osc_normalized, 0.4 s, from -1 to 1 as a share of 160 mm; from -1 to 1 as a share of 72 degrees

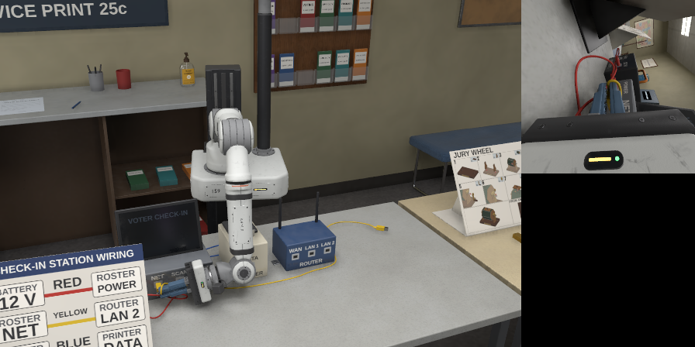R 622 -195 53, 16 -97 -17, -13 -19 97, 6. Base. Camera 1823 -50 920, -91 9 -40, 10 100 1

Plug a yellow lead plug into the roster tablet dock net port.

[0.000, 0.000, 0.000, -0.001, 0.002, 0.005, 0.46, 0.000, 0.000, 0.000]
